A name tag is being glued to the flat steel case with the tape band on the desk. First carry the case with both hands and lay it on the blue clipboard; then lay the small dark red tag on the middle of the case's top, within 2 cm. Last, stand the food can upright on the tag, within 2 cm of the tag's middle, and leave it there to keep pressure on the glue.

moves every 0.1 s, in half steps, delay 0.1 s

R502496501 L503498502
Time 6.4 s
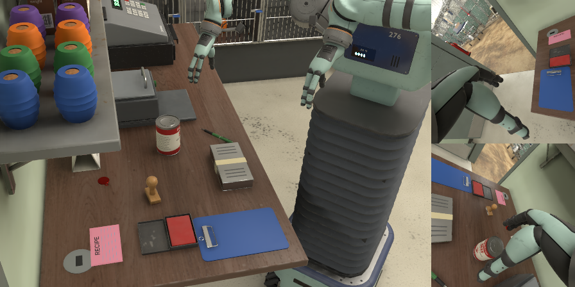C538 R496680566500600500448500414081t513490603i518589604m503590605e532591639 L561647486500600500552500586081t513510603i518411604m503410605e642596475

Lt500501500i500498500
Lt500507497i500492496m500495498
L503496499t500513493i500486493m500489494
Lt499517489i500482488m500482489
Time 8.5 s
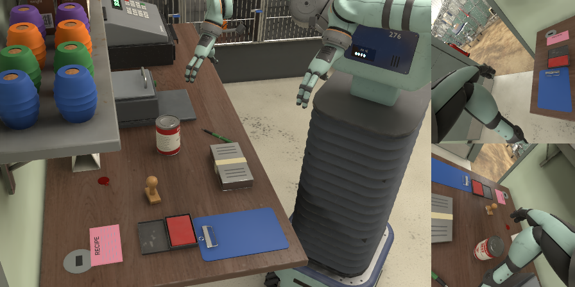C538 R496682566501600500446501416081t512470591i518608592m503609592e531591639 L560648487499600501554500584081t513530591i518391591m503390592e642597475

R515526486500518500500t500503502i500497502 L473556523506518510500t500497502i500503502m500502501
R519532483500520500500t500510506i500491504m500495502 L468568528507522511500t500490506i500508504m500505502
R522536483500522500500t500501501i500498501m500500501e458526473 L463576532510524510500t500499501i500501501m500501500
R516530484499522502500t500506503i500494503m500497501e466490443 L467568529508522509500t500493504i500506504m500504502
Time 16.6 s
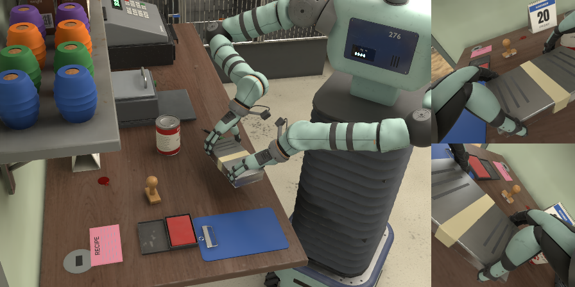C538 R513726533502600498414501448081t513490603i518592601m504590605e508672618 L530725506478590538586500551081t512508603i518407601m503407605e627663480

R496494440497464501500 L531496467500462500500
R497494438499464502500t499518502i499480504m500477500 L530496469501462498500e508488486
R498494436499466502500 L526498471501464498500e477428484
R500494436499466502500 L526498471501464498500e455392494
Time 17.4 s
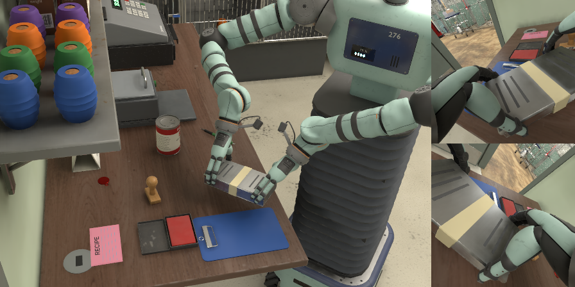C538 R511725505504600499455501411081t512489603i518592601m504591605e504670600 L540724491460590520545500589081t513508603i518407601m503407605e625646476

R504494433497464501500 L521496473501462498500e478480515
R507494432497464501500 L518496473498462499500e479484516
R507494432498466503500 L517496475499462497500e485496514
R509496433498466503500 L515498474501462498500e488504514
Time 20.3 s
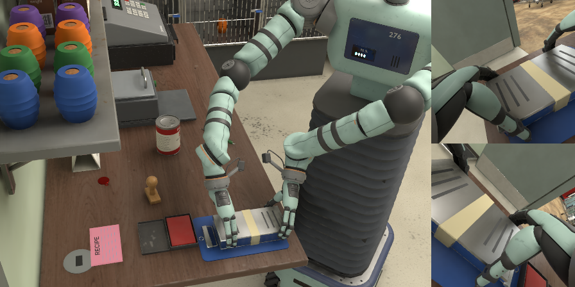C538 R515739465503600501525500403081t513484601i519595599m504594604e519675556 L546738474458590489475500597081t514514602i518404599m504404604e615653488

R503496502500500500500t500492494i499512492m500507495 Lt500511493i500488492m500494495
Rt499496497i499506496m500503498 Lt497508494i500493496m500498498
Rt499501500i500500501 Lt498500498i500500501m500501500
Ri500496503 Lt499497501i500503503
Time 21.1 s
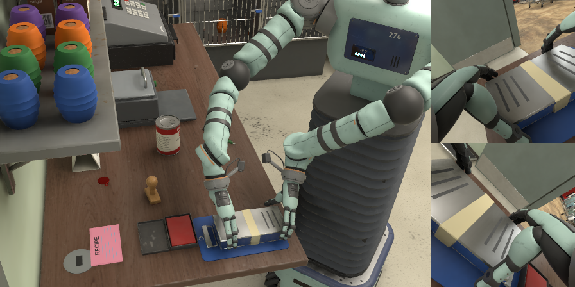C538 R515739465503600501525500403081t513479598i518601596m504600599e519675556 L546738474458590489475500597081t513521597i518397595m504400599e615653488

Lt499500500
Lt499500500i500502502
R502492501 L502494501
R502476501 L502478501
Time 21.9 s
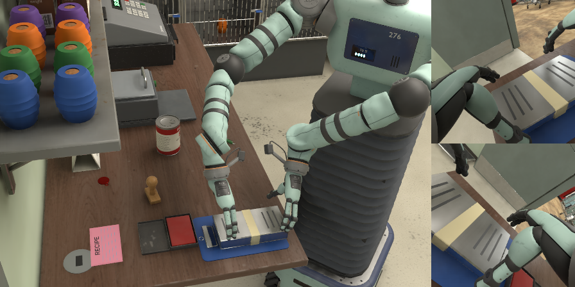C538 R514729466503600501524500403081t513479598i518599598m504600599e515671558 L547729473458590491478500598081t513520598i517401598m504400599e616646485

R437444537500528500500 L529456494503530488500
R423460545500534500500 L529462494501530487500
R419474548500534500500e470474543 L531466495501530487500
R420484546499534502500 L532470493499532486500
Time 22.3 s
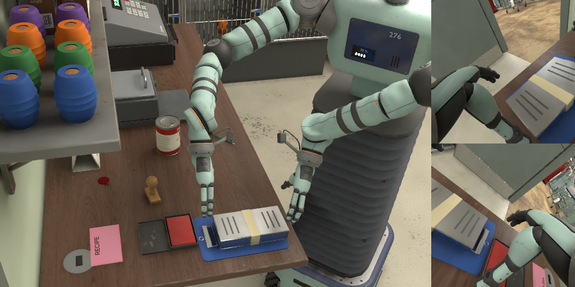C538 R499718474503600500502500400081t513479598i518599598m504600599e507665568 L553720472466594500500500600081t513520598i517401598m504400599e621634478

R420488546501536503500 L532472493499532486500
R420492546502536501500 L532474493499532486500
R420494546502534501500 L530474492498532487500
R420496546501534503500 L529474494496530486500
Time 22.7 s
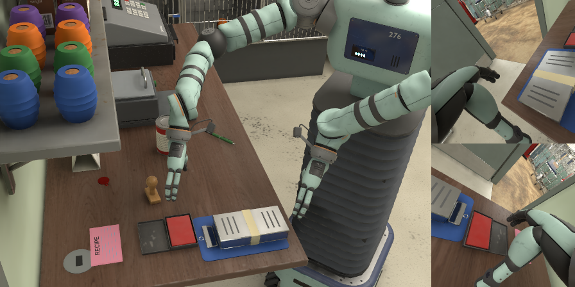C538 R481717484502600500475500403081t513479598i518599598m504600599e502661577 L560715471477597506525500597081t513520598i517401598m504400599e628625473

R420498546499536502500 L531474495495530485500
R420496546499536502500 L531474495495532488500
R420496546501536503500 L531474495495532488500
R421498544501534503500 L531474495494530487500
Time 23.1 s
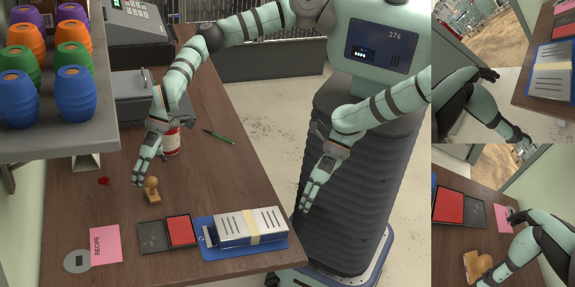C538 R462717495502600499450500413081t513479598i518599598m504600599e501659582 L567710469488599506548500588081t513520598i517401598m504400599e635617470

R424500544502534501500 L530476496493530489500
R431504539502530501500 L527480497493526492500
R443506534501526503500 L523480497495522493500
R457504526501520503500 L518484497495518493500
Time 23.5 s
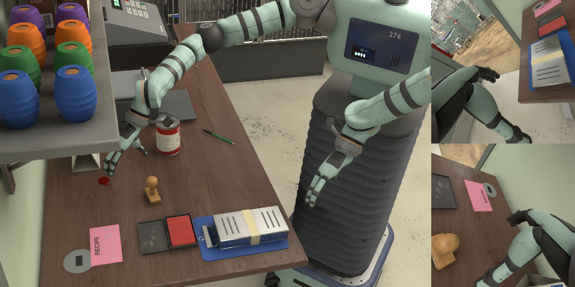C538 R445718504501600499431500428081t513479598i518599598m504600599e501659582 L573705468497600502565500576081t513520598i517401598m504400599e640610469

R471502518501514503500 L514488499496512495500
R485500510 L509492501498506499500
R498498503500502500500 L504496500
R503496502
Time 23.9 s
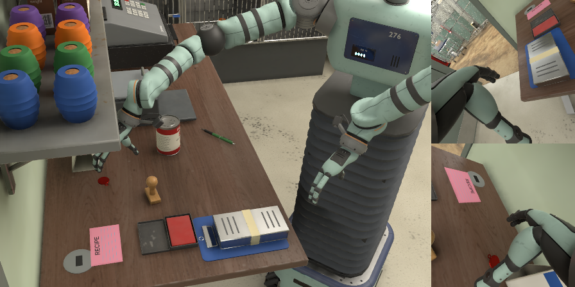C538 R439720507500600499424500434081t513479598i518599598m504600599e501659580 L575703468500600500571500570081t513520598i517401598m504400599e643607470

hold
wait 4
L503500502
hold
hold
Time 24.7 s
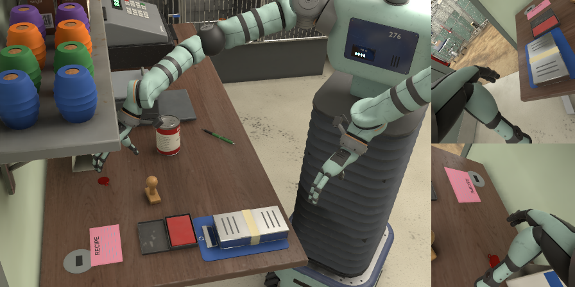C538 R439720507501600500424500435081t513479598i518599598m504600599e501659580 L575704468500600500571500570081t513520598i517401598m504400599e643607469

hold
R505492503 L503494499
Re496498500 Le500502500
R503494502e492504502 Le501504498
Re491512504 L503496502e501506498
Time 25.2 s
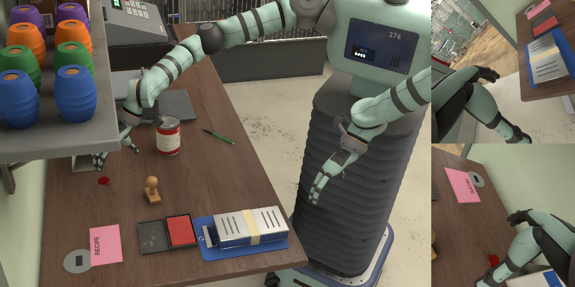C538 R439719507500600500424500435081t513479598i518599598m504600599e501659580 L575703468500600500571500570081t513520598i517401598m504400599e643607469

R503492499e489514507 Le504506498
Re485516510 L502494501e505508499
Re484518512 Le506510497
Re485520510 Le506510497
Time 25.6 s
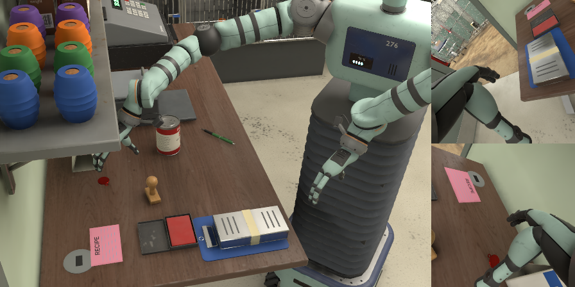C538 R440719507501600500424500435081t513479598i518599598m504600599e498661583 L575704468500600500571500570081t513520598i517401598m504400599e644608469

Re485520510 Le508512498
Re486522508 Le508514498
Re487522506 Le511516497
Re488522505 Le511516497
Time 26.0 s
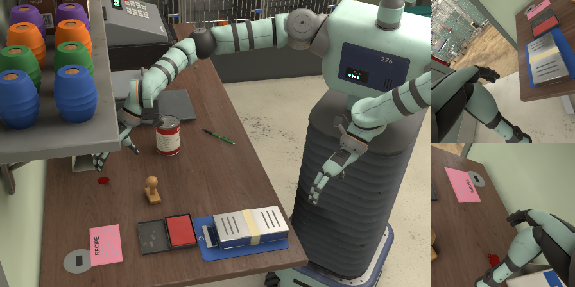C538 R440719507500600500424500435081t513479598i518599598m504600599e494666586 L575704468500600500571500570081t513520598i517401598m504400599e646611468

Re488524505 Le508518498
Re489522503 Le508518498
R502496501e491518499 L502498501e506518497
Re494516499 Le504516498
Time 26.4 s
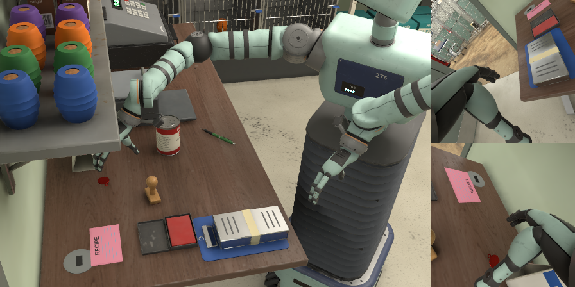C538 R440719507500600499424500435081t513479598i518599598m504600599e492670589 L575703468499600500571500570081t513520598i517401598m504400599e649614468

R503498502e495514497 L503500502e502514497
Re497512494 Le499510497
hold
hold
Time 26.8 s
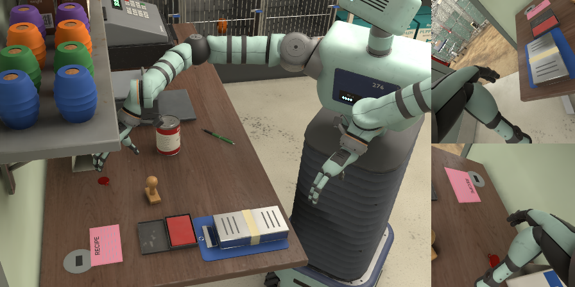C538 R439719507501600500424500435081t513479598i518599598m504600599e490672589 L575704468499600500571500570081t513520598i517401598m504400599e651616468

hold
hold
hold
hold
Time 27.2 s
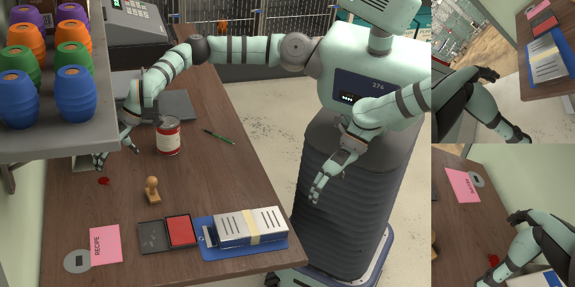C538 R439719507501600499424500435081t513479598i518599598m504600599e491672589 L575704468500600500571500570081t513520598i517401598m504400599e651616468

Ri500499501m500497501
Rt500503502i498496503m499480501
Rt502506504i496492505m500449487
Rt502508505i496491505m501443471
Rt501508504m502459465
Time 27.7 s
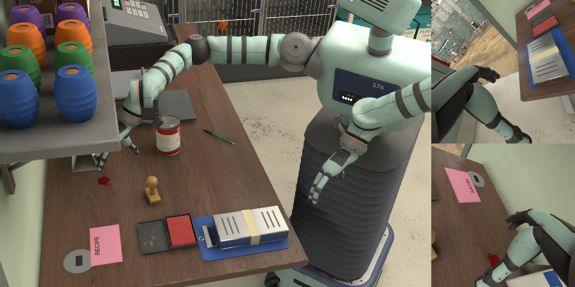C538 R439719507501600499424500435081t513481600i516597600m503578600e491672589 L575704468500600500571500570081t513520598i517401598m504400599e650616468

Rt499505502m502482473
Ri499498501m501495487
Rm500498495
Rt499502501i499498501
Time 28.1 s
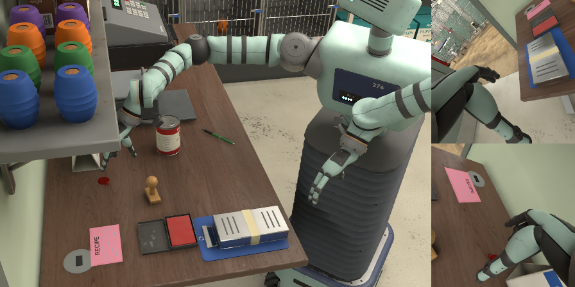C538 R439719507501600500424500435062t514489603i513590604m505537565e490672589 L575704468500600500571500570081t513520598i517401598m504400599e650616468

R492504507502504501500t499507502i499493502m500500499
R479516513501510503500t500510499i500489497m500500499
R466526519499516502500t500512495i500488493
R458534524500520500500t500512489i500490489
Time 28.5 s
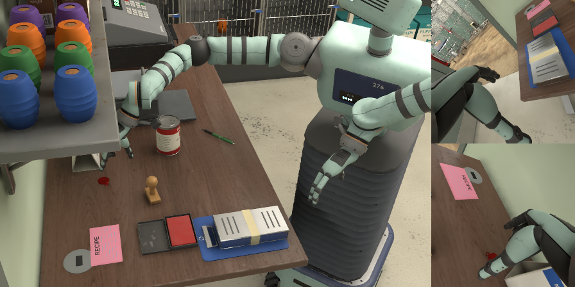C538 R437721508500600500422500437053t513494605i512582606m505537563e491673589 L575704468500600500571500570081t513520598i517401598m504400599e650616468

R458540524502520501500t500511487i500492488
R462540522502518501500t500508497i500497499
R474536517501512503500t499499499i500501499
R488530509499506502500t500502498i500500499
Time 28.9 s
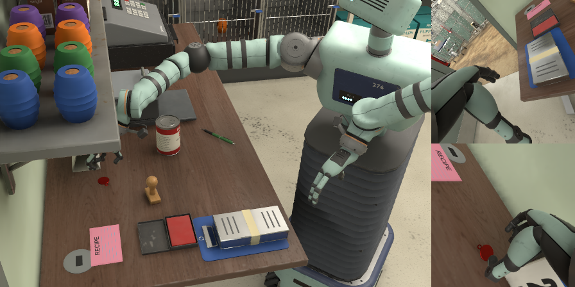C538 R427730513500600500414501449032t513508594i513570594m505536563e491678585 L575704468500600500571500570081t513520598i517401598m504400599e650616468

R497516505t500506498i501492496m500500498
R501504503t501515497i502484495m500500497
Rt500499498i500499498m500500501
Rt500496498m500500501
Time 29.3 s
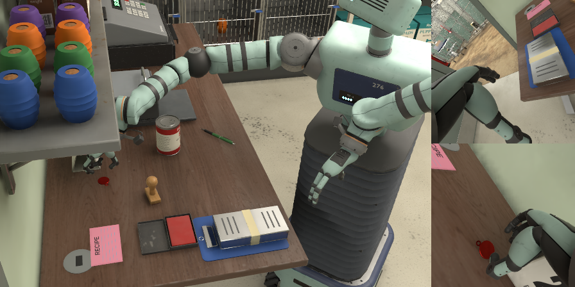C538 R425735515500600500413500452024t513514593i513564592m505537561e491680584 L575704468500600500571500570081t513520598i517401598m504400599e651616468

Rm500500502
Ri500504500
R504506500t500497500i500503501
R504518500
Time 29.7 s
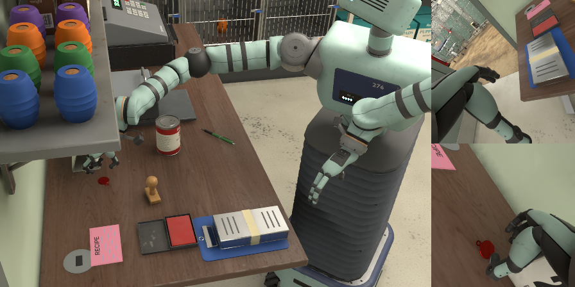C538 R425735515500600500413500452030t513510591i513568591m505536562e491680584 L575704468500600500571500570081t513520598i517401598m504400599e650616468

R503524502
R503526502
R502520501
R503510499
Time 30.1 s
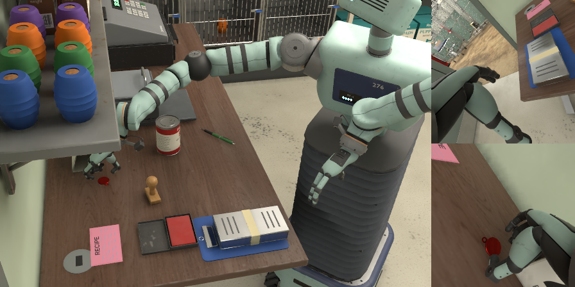C538 R425741515500600500413500452033t513508591i513570592m505536562e492683583 L575704468500600500571500570081t513520598i517401598m504400599e650616468

R504502500
hold
R503496502
hold
hold
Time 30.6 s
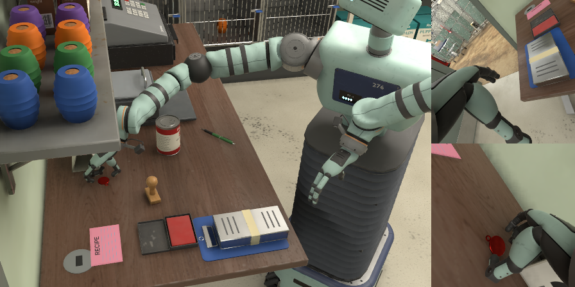C538 R425743515500600500413500452033t513508591i513570592m505536562e492684583 L575704468500600500571500570081t513520598i517401598m504400599e650616468

R503500502
R504506500
R503510499
R502508501
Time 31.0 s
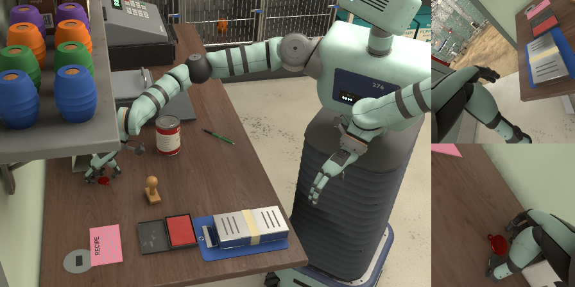C538 R425745514500600500413500451033t513508591i513570592m505536562e492685583 L575704468500600500571500570081t513520598i517401598m504400599e650616468

R503502502
hold
Rt499500500
hold
Rt500502499i500498499
Rt500505499i500495499
hold
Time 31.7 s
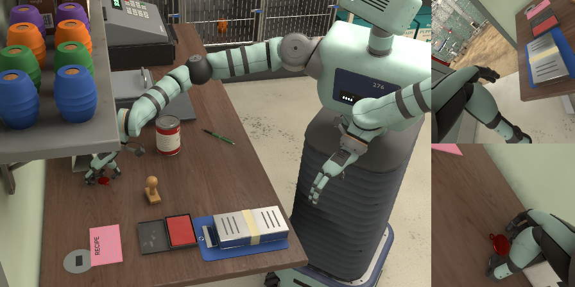C538 R425746515500600500413500452031t513509591i513569592m505536562e492686582 L575704468500600500571500570081t513520598i517401598m504400599e650616468

Rt500505500i500495500
Rt501505500i501495500
hold
Ri501495500
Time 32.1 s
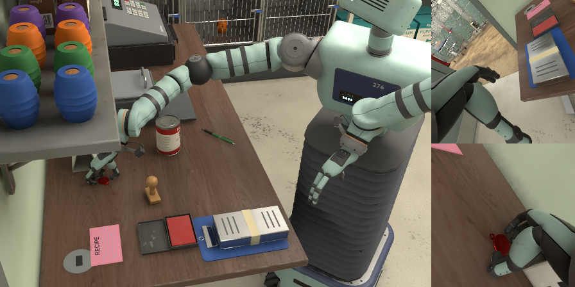C538 R425746515500600500413500452023t513515590i514564591m505536562e492686582 L575704468500600500571500570081t513520598i517401598m504400599e650616468

Ri500496500
Rt500501500i500496501
Rt500502500i500496501
Rt500503500i500496501
Rt500501500i500499500
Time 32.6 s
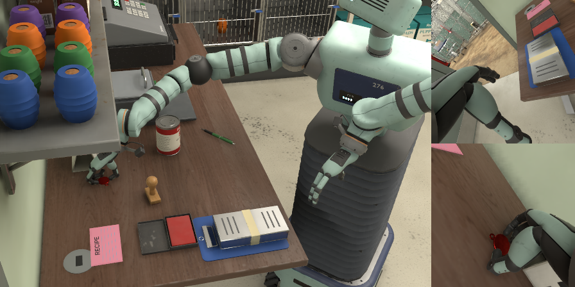C538 R425746515500600500413500452018t514517591i514559591m505536562e492686582 L575704468500600500571500570081t513520598i517401598m504400599e650616468

Rt500503499i500497499m500500499
Rt500504499m500500498
Ri501495499m500500497
R502494501t500505499
R502488501i501494498m500500497
R503480502t501506498i501493498
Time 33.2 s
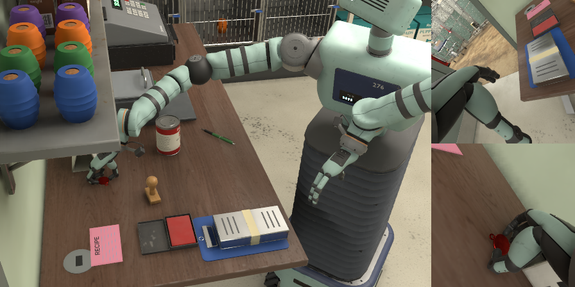C538 R425745515500600500413500452017t514518591i514559592m505537560e492686582 L575704468500600500571500570081t513520598i517401598m504400599e650616468

R503476502t501507497i501492497m500500497
R503476502
R504478500t500509497i501491496m500500498
R504478500
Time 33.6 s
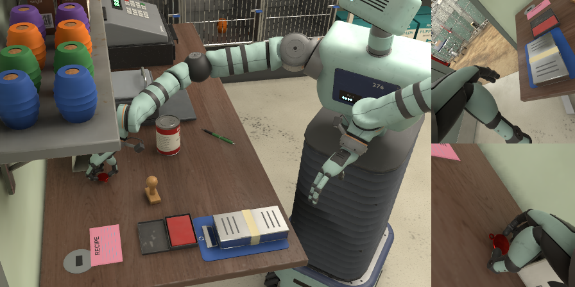C538 R425742515500600500413500452017t514518591i514559592m505537557e492684583 L575704468500600500571500570081t513520598i517401598m504400599e650616468

R502478501t500510497i502489496m500500498
R502484501
hold
Rm500501498
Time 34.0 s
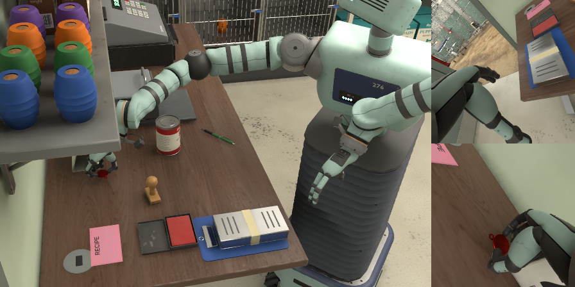C538 R425739515500600500413500452017t514518591i514559592m505537555e491682584 L575704468500600500571500570081t513520598i517401598m504400599e650616468

hold
R503494502
R503484502
R503470502
R505454499
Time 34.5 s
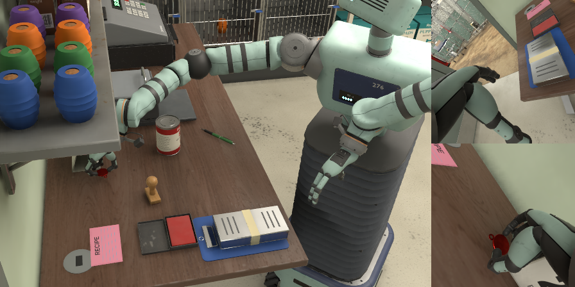C538 R425737515500600500413500452018t514518591i514559592m505538553e491682584 L575704468500600500571500570081t513520598i517401598m504400599e650616468

R508442498
R519430495500496500500
R535422488500490500500
R557432478500482500500
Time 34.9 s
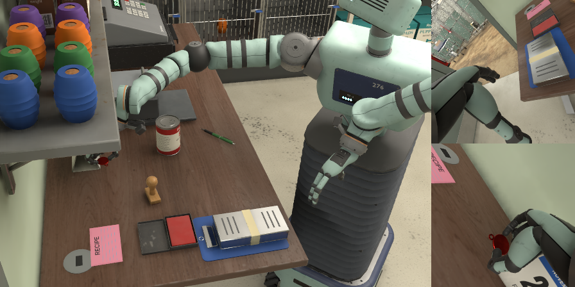C538 R428724513500600500414500450018t514518591i514558592m505538553e491676586 L575704468500600500571500570081t513520598i517401598m504400599e650616468

R577446471500476500500e497472512
R587466465500472500500e498480508
R594484462501468498500
R598494459501468498500
